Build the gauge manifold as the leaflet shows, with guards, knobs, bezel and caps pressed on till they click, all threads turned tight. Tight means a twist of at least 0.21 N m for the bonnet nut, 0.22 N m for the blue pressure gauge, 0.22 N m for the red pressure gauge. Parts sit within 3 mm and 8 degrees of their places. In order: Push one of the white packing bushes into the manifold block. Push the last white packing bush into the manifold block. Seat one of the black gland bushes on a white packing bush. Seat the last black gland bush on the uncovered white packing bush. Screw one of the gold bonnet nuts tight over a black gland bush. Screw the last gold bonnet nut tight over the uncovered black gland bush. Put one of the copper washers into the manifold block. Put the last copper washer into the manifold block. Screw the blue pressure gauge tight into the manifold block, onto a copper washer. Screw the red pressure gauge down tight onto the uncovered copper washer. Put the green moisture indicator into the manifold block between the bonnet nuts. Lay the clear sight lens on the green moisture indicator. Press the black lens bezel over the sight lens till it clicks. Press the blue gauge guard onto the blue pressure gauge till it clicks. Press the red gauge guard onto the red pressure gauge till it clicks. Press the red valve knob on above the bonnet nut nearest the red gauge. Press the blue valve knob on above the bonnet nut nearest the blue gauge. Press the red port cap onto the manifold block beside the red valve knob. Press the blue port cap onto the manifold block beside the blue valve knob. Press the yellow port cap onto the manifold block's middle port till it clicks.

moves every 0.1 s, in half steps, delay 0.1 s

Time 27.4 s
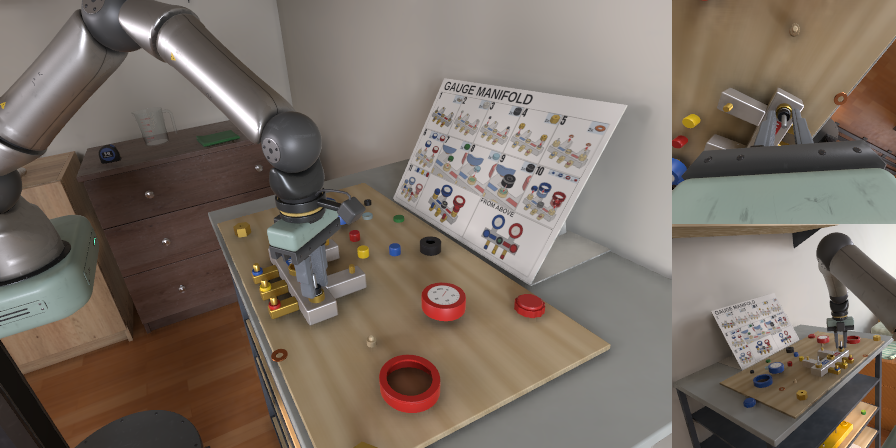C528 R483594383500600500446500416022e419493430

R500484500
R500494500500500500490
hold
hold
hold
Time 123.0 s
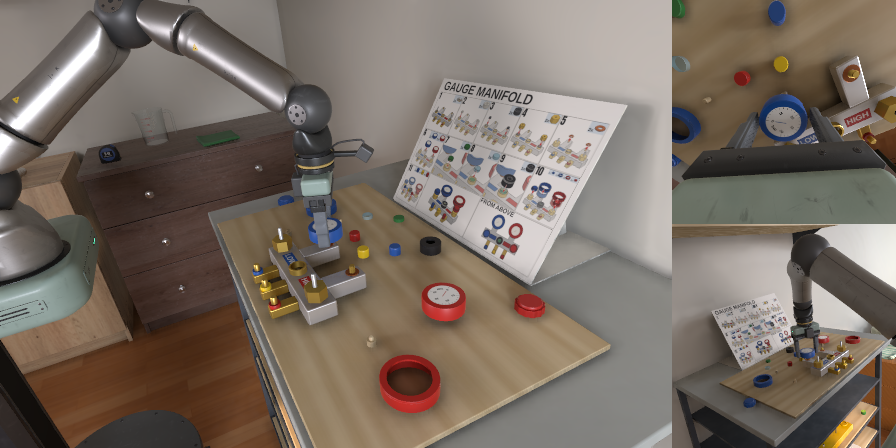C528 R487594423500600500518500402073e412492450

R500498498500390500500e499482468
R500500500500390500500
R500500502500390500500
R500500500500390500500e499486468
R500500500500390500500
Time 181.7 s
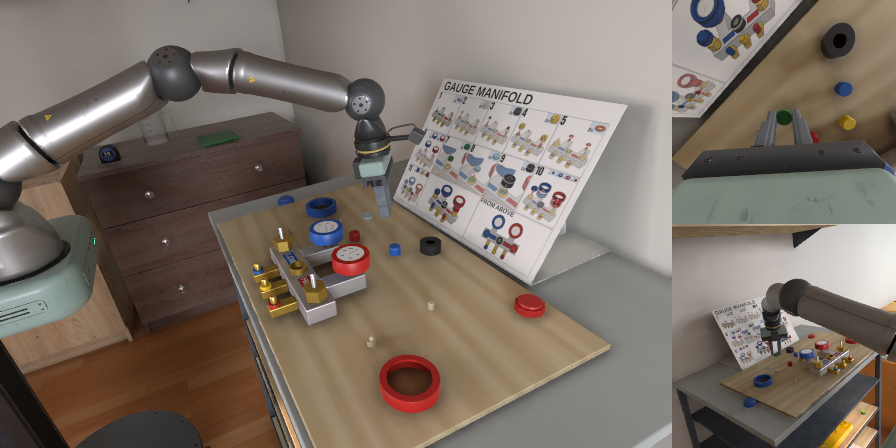C528 R514595442512599498476501403022e421514460

R431450429498504500500e457426507
R431454427498504502500e462436500
R428472423498506502500e464442492
R426490421e467448487
R424498422500504500500e473452484
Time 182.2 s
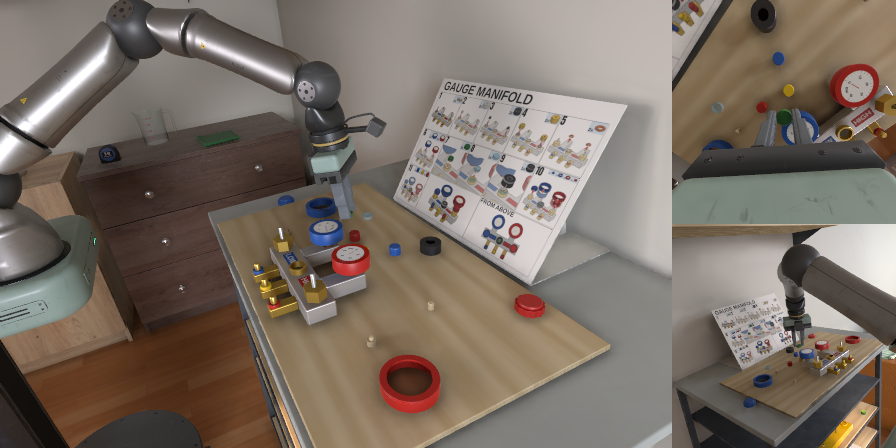C528 R494585422512599497472500404022e410496459

R424502422500506500500e476456480
R431516427e486470478
R441532437498504502500
R458536456
R476530476500502500500
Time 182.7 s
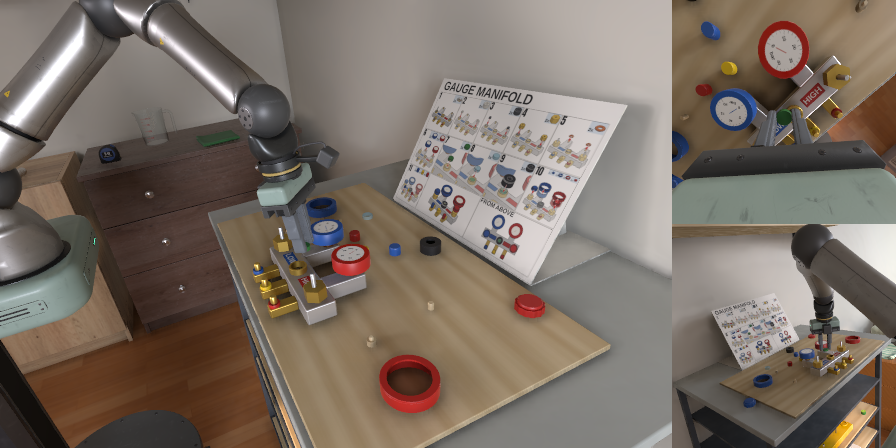C528 R476592403512599496468500405022e406489454

R490516490
R497506496
R500500500
hold
hold
hold
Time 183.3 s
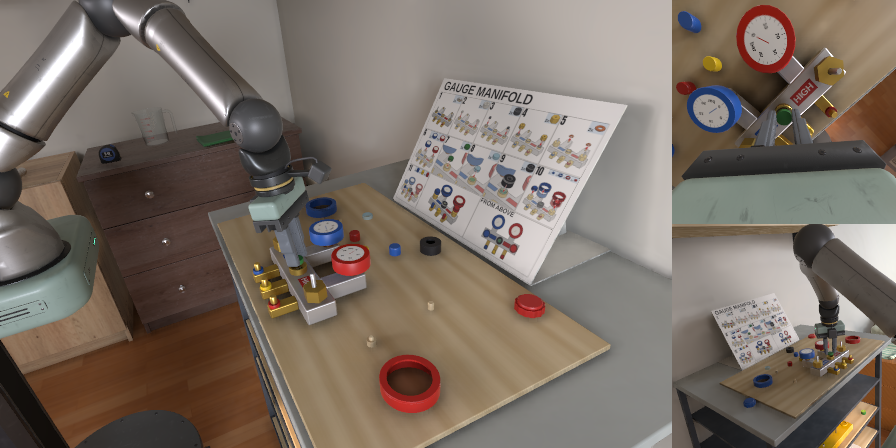C528 R475593402512599496468500405022e407489453

hold
R500502502
R500504502
R500506500
R500506500
R500508500
R500510500
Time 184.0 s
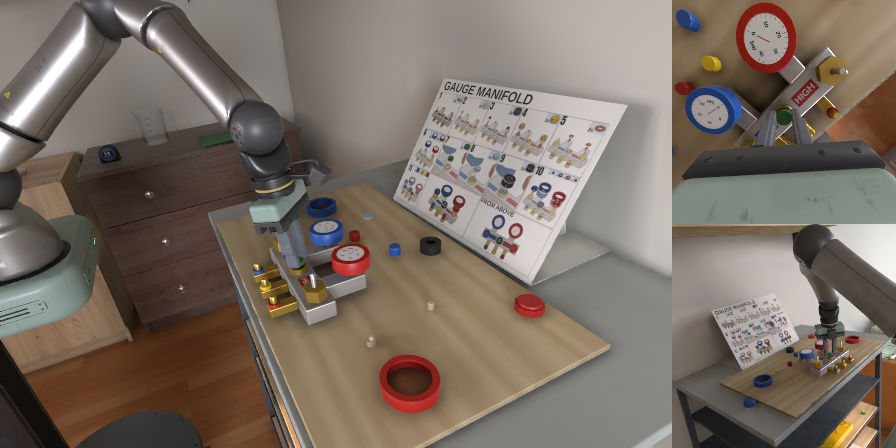C528 R475595403512599496468500405022e408489453

R500508500
hold
hold
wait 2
R500498500500500500512
hold
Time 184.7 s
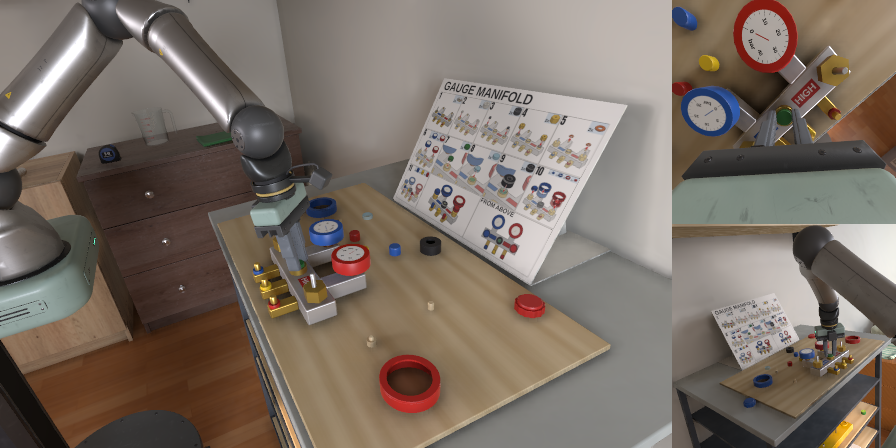C528 R475596403512599496468500405027e408490453

R500500500
hold
R500498500
R503482504
R506464511
